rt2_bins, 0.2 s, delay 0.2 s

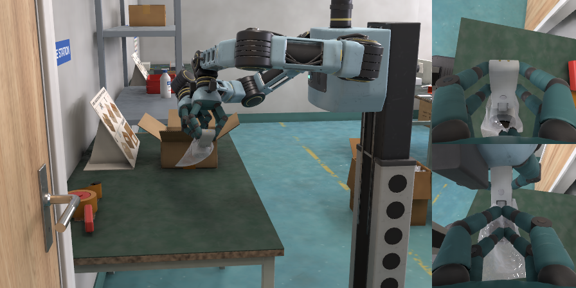R 474 -3 988, -16 81 -56, 98 19 -1, 0, tips 19 -10 129, 19 4 131, -19 5 132, -19 -5 132. L 454 84 1002, 4 52 -85, 99 11 12, 30, tips 18 23 131, 19 -23 130, -19 -24 131, -19 23 131. Base. Camera 544 1490 1328, -8 -97 -25, -100 8 -1

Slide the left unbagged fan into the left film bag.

0 128 128 128 128 128 128 255 128 128 128 128 128 128 128 128 128 128 128 128 127 129 128 139 98 103 220 128 128 128 128 128 128 128 128 128 128 128 128 128 128 128
